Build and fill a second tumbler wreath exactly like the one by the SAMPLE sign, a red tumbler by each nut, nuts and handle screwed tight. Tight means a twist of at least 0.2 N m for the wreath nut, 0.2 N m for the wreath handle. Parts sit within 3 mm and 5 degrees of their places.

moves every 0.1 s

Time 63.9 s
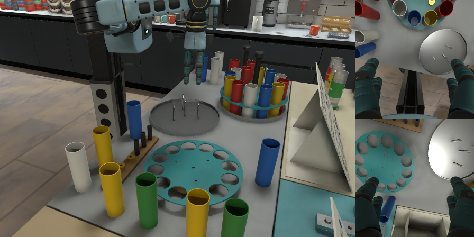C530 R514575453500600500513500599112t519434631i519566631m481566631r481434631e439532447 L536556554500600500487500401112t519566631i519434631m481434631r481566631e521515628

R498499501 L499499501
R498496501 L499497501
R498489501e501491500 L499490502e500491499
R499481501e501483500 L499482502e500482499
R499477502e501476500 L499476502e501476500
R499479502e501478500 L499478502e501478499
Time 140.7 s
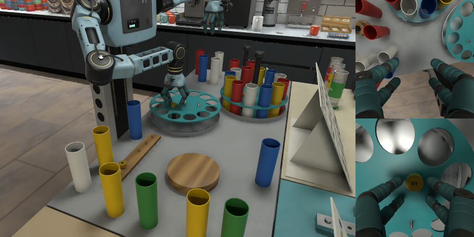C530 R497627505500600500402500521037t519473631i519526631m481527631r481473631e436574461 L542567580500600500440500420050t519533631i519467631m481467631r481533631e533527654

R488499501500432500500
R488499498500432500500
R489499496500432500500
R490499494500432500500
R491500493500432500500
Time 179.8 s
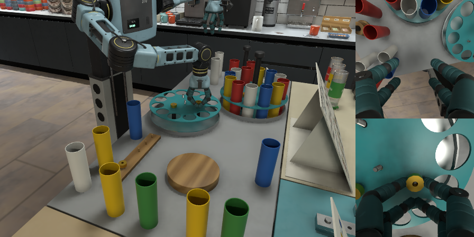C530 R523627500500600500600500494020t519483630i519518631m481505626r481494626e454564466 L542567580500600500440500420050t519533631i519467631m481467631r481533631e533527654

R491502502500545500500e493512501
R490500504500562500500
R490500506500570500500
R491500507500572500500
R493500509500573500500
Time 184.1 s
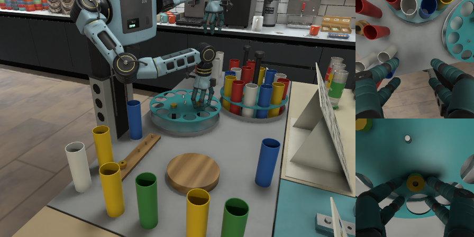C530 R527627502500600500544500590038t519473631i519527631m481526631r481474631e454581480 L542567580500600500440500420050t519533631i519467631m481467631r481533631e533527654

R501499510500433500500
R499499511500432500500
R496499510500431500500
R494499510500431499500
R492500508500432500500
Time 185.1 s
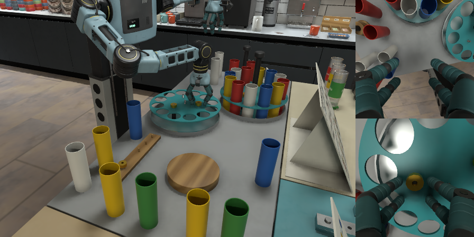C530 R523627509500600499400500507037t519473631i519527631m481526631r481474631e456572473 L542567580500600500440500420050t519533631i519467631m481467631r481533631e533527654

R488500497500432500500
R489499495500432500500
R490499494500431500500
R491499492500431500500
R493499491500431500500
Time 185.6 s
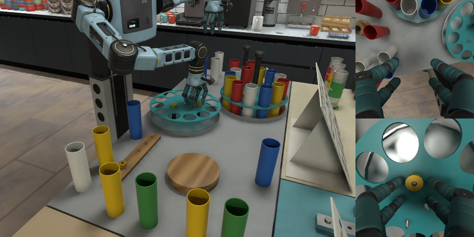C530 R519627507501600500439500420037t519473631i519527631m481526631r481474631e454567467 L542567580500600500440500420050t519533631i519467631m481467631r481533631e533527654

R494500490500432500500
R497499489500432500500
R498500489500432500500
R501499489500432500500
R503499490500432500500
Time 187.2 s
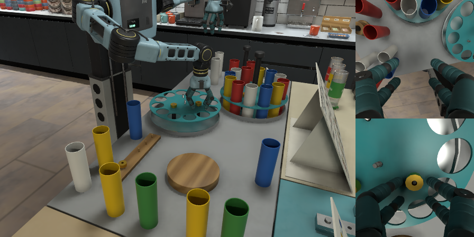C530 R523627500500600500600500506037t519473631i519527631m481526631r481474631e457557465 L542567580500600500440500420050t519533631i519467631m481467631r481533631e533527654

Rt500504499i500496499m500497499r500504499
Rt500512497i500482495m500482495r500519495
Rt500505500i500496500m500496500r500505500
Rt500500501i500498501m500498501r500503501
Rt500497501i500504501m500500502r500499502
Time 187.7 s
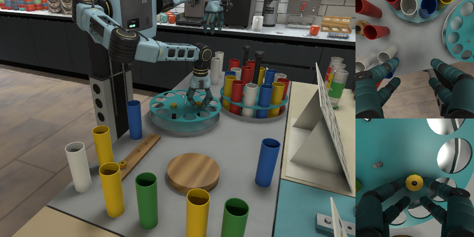C530 R523627500500600500600500505023t519480631i519519630m481516629r481485630e457557465 L542567580500600500440500420050t519533631i519467631m481467631r481533631e533527654

hold
Rt500508497i500489496m500490497r500510496
Rt500520492i500471488m500476488r500526487
Rt500499501i500502501m500500501r500499501
Rt500508498i500487496m500493498r500507498
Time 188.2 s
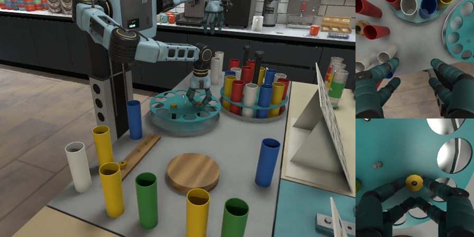C530 R523627500500600500600500505023t519480631i519519630m481508628r481493628e457557465 L542567580500600500440500420050t519533631i519467631m481467631r481533631e533527654

Rt500519492i500472486m500481489r500519489
R498500500500504500500t500524488i500465480m500473482r500527481
R495500500500522500500t500521490i500469483m500478486r500522485e497506500
R492499501500543500500t500520491i500470484m500479487r500521487
R490499502500559500500t500519492i500471485m500480488r500520488
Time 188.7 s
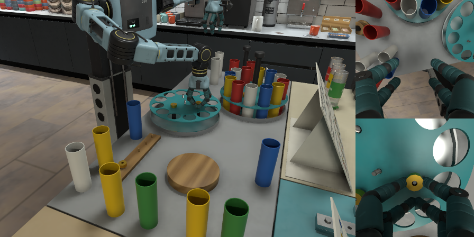C530 R522627500500600500597500477019t518482630i519518630m481506627r481496627e456558464 L542567580500600500440500420050t519533631i519467631m481467631r481533631e533527654

R489499504500566500500i500472486m500481489r500519489
R490499506500568501500t500518493
R491499508500568501500i500473487m500482490r500518489
R493500509501568500500
R495499510500568500500t500517493m500483490r500517490
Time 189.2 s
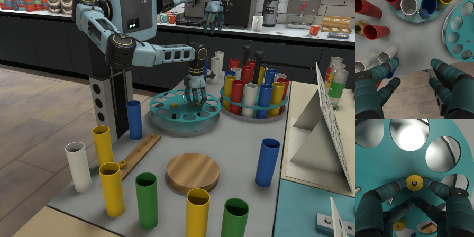C530 R519627503500600500537500407020t518482630i519518630m481506627r481496627e453561464 L542567580500600500440500420050t519533631i519467631m481467631r481533631e533527654

R497500510500568500500i500474488m500483491
R499499510500568500500t500517494i500475488r500516491
R501500510501568500500m500484491
R503499509501569500500
R505500508500569500500e504515512
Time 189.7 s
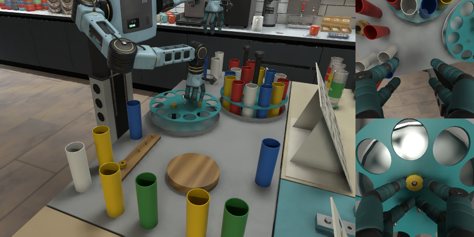C530 R519627507500600500452500412020t518482630i519518630m481506628r481495628e454566467 L542567580500600500440500420050t519533631i519467631m481467631r481533631e533527654

R507500507500569500500t501516494i500476490m500485492r500515492
R508500505500568500500t501515494i500477490r500514492
R509500503500568500500m500486493
R509500501500568500500t500514495i500478490r500513493
R509500499500568500500
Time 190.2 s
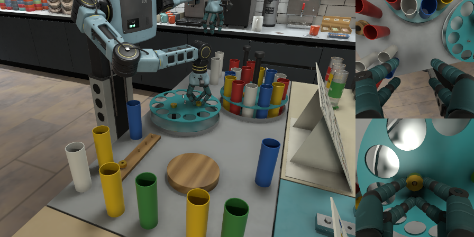C530 R523627509499600500400499501020t519482630i519518630m481506628r481495628e456571472 L542567580500600500440500420050t519533631i519467631m481467631r481533631e533527654

R509500497500568500500m500487493
R508500495500568500500i500478491
R507500493500568500500
R506500492500568500500e500512512
R504500490500568500500
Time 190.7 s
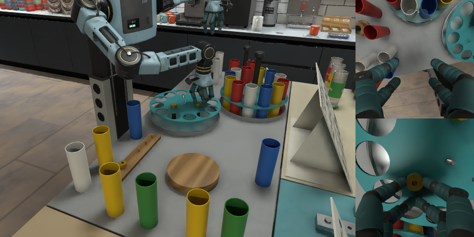C530 R527627507500600501437499578020t518482630i519518630m481506628r481495628e456575476 L542567580500600500440500420050t519533631i519467631m481467631r481533631e533527654

R502500489499568500500
R500500489499568500500
R498500489499568500500t500513496i499479491m500488494r500512494
R496500489500568500500
R495500490500565500500
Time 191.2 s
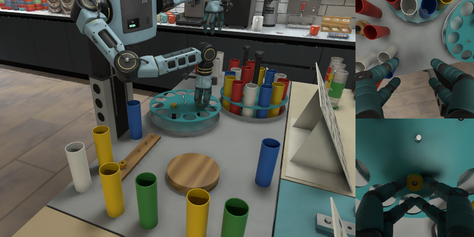C530 R527627503500600500529500596020t518482631i519518631m481506628r481495628e455580480 L542567580500600500440500420050t519533631i519467631m481467631r481533631e533527654

R495500493500547500500t500512496i499480492m500489495r500511495
Rt500511496m500490495r500510495
Ri499481492m500491495
Rt501510497i499482493m500491496r500509496
Ri499482493m500492496
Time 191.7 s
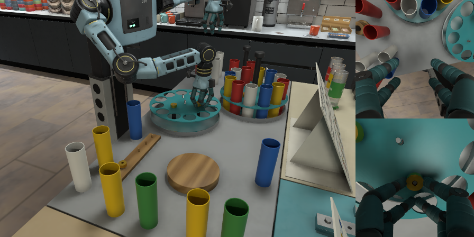C530 R526627501500600500565500576020t519482631i519518631m481506628r481495628e453582481 L542567580500600500440500420050t519533631i519467631m481467631r481533631e533527654

Ri499483493
Rt500505498i500491497m500496498r500504498
Rt499500500i500500501m500499500r500500499
Rt499498500i500502500m500502500r500498500
Rt500496500i500504500m500504500r500496500
Rt500491500i500509499m500514501r500485501
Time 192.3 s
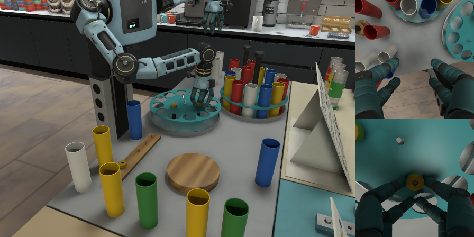C530 R526628501500600500565500576027t518479631i519522631m481510628r481491629e453582481 L542567580500600500440500420050t519533631i519467631m481467631r481533631e533527654

Ri500509500m500515502r500484502
Rt500496500i500504500m500513502r500486502
Ri500499500m500508501r500491501
R500499501500489499500t500501500i500498500m500505501r500495501
R502499504500468499500
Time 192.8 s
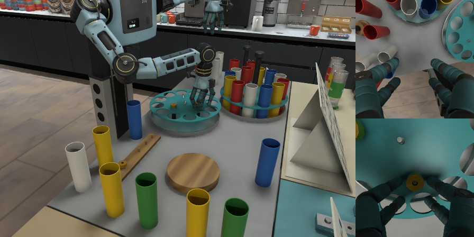C530 R527628502500600500561500580038t518473631i519527631m481525631r481475631e453582481 L542567580500600500440500420050t519533631i519467631m481467631r481533631e533527654

R503499507500448499500
R502500509500436500500r500499500
R500499510500433500500m500501500e507489496
R498499510500432500500e505491495
R496499511500432500500
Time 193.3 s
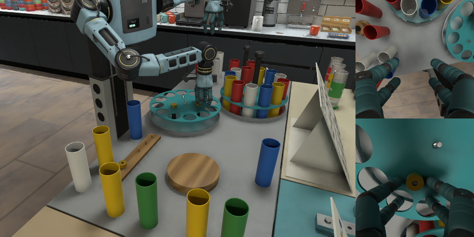C530 R528627505500600500485500599037t518473631i519527631m481526631r481474631e456578479 L542567580500600500440500420050t519533631i519467631m481467631r481533631e533527654

R494499509500432499500
R492499508500432500500
R491499507500432500500
R489500506500431500500
R488500504500431500500
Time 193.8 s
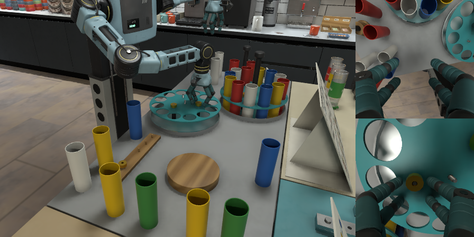C530 R524628509500600500406500533037t518473631i519527631m481527631r481474631e456573474 L542567580500600500440500420050t519533631i519467631m481467631r481533631e533527654

R488499502500432500500
R488499499500432500500
R489499497500432500500
R489500495500432500500
R490500494500432500500
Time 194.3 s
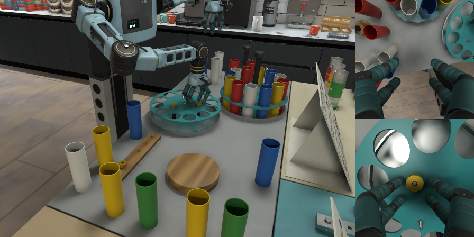C530 R520628508500600499420500440037t518473631i519527631m481527631r481474631e455568469 L542567580500600500440500420050t519533631i519467631m481467631r481533631e533527654

R491499492500432500500
R493499491500431500500e495491491
R495499489500432500500
R497500489500432500500
R499500489500432500500
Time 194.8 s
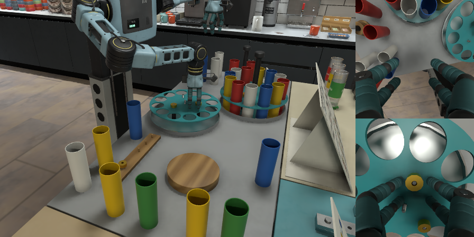C530 R518628504500600500505500400037t518473631i519527631m481527631r481474631e453564465 L542567580500600500440500420050t519533631i519467631m481467631r481533631e533527654

R501499489500431500500
R503499490500431500500
R505499491500432500500
R507499493500432500500
R508499495500432500500
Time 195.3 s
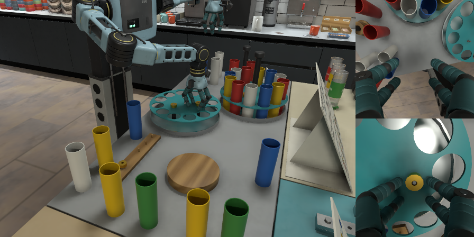C530 R521628500500600500586500449037t518473631i519527631m481527631r481474631e454559464 L542567580500600500440500420050t519533631i519467631m481467631r481533631e533527654

R509499496500431500500
R507500497500443500500
R504500499500464500500
hold
R499499500
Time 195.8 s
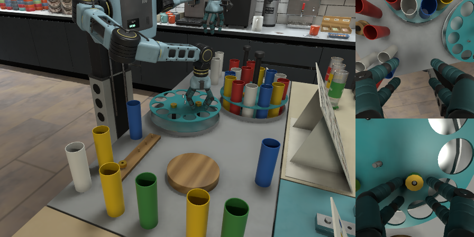C530 R523628500499600500600501507037t518473631i519527631m481527631r481474631e457557465 L542567580500600500440500420050t519533631i519467631m481467631r481533631e533527654

hold
hold
Rt500506500i500494500m500494500r500506500
Rt500504499i500496499m500496499r500504499
Rt500511497i500482495m500482495r500518495
Rt500504500i500496500m500496500r500504500
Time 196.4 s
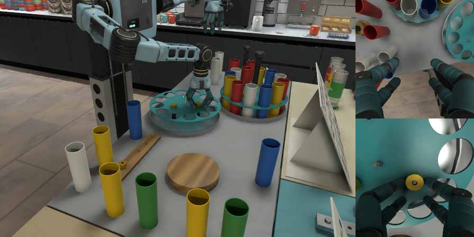C530 R523627500500600500600500507025t518479630i519520630m481520630r481480630e457557465 L542567580500600500440500420050t519533631i519467631m481467631r481533631e533527654

Ri500501501m500498501r500502501
Rt500497501i500504501m500500502r500500502
Rt500509497i500484495m500486495r500514495
Rt500521491i500467484m500470484r500530484
R498500500500503499500t500528486i500459475m500464475r500536475
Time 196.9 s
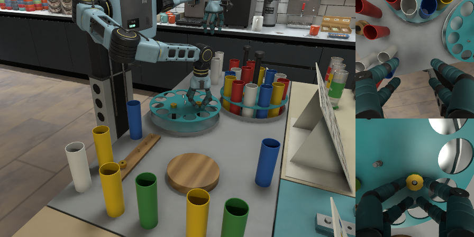C530 R523628500500600500600500507020t518482630i519518630m481506626r481494626e457557465 L542567580500600500440500420050t519533631i519467631m481467631r481533631e533527654

R495499500500521499500t500525488i500462477m500475483r500525483
R491499501500543500500i500463478m500476484r500524484
R489499503500560500500t500524489i500464479m500477485r500523485
R489499504500566500500t500523489i500465480m500478486r500522486
R490499506500568500500t500522490i500466481m500479487r500521487
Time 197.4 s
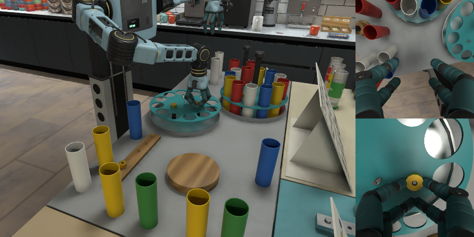C530 R521628500500600500588500453019t518482630i519518630m481505626r481495626e455558464 L542567580500600500440500420050t519533631i519467631m481467631r481533631e533527654

R491499508501568500500
R493499509501569500500t501521491i500467482m500480488r500520488e496513503
R495499510501569500500e498514505
R497499510500569500500i500468483r500519488e500514507
R500500511500569500500t500521491m500481488
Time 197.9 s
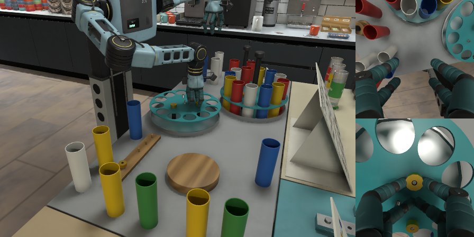C530 R518628504500600500509500400019t519482630i519517630m481505627r481495627e453563465 L542567580500600500440500420050t519533631i519467631m481467631r481533631e533527654

R502500510500569500500i500469484m500481489r500518489
R504499509500569500500
R505500508500568500500t500520492i500470485m500482490
R507499507500568500500r500517490
R508500505500568500500t500519492
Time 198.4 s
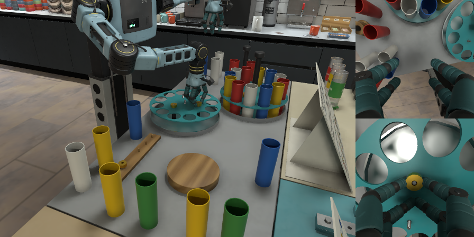C530 R520628508499600500423499437020t518482630i519518630m481505627r481495627e454568469 L542567580500600500440500420050t519533631i519467631m481467631r481533631e533527654

R509500503500569499500i500471485m500483490
R509500501500569499500
R510500499500569499500
R509500496500569500500t501518493i500471486m500484491r500516491
R508499495500568500500e502512513
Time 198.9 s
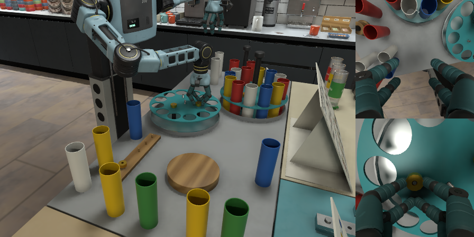C530 R524628509500600500405500530020t518482630i519518630m481505627r481495627e456572474 L542567580500600500440500420050t519533631i519467631m481467631r481533631e533527654

R507500493500568500500
R506500491500568500500
R504500490500569500500t500517493i500472486m500485491r500515491
R502500489500569500500
R500500488500569500500r500515492
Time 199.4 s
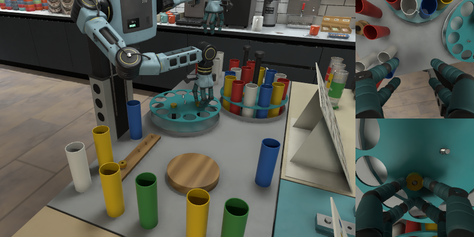C530 R528628506499600500472499596020t518482630i519518631m481505627r481495627e456577478 L542567580500600500440500420050t519533631i519467631m481467631r481533631e533527654

R498500488500568500500
R495500489499568500500
R494500490499564500500
R494499493499547500500
hold
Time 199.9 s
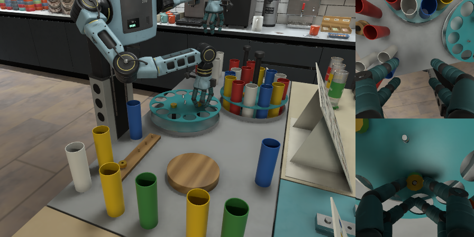C530 R527628502500600500560500580020t518482630i519518631m481505627r481494627e453581480 L542567580500600500440500420050t519533631i519467631m481467631r481533631e533527654

hold
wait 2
Rt500512496i500479491m500489494r500511494
Rt500504499i500493498m500496498r500504498
Rt500499500i500501500m500501500r500499500
Rt500497500i500503500m500503500r500497500
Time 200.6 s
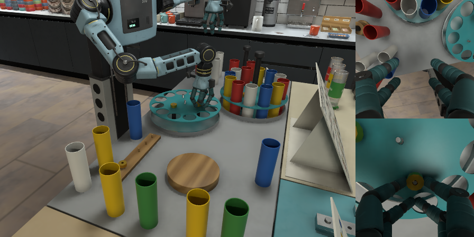C530 R526628501500600500566500575023t518481630i519520631m481507627r481493627e453581480 L542567580500600500440500420050t519533631i519467631m481467631r481533631e533527654

R499500500t500495500i500504500m500505500r500495500
R499500500t500491500i500507499m500514502r500486502
Rt500495501i500507500m500515503r500485503
Ri500503500m500513503r500487503
R499499500500497500500m500509502r500492502
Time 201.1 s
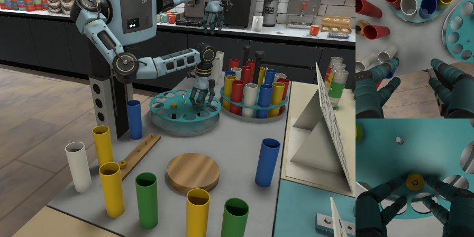C530 R526628501500600500566500576037t518474631i519527631m481522630r481477630e453581480 L542567580500600500440500420050t519533631i519467631m481467631r481533631e533527654

R501499503500479500500r500495501
R502499506500457499500e505494498
R502500509500441499500
R501500510500434500500
R499500510500432500500
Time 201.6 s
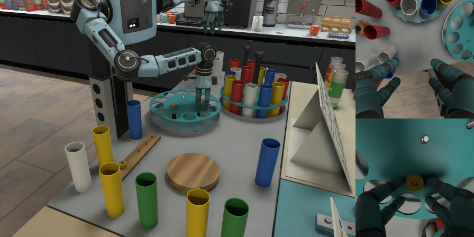C530 R527628504500600499505501600037t518474631i519527631m481526631r481474631e455579479 L542567580500600500440500420050t519533631i519467631m481467631r481533631e533527654

R498499510500432500500t500499500
R496499510501432500500
R493499509500432500500
R491499508500431500500
R490499507500431500500
